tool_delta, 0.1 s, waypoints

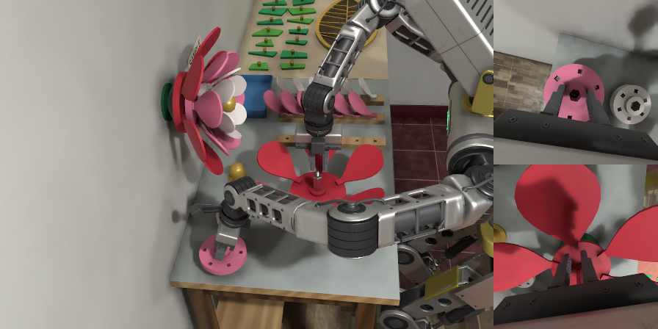R 90 956 980, -1 100 -2, 99 0 -15, 19. L -163 1021 789, -34 94 5, 15 0 99, 41. Base. Camera 1086, -7 69 72, 100 10 0

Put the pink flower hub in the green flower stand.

R508504430500500490500 L493487442499500501493 B500500500
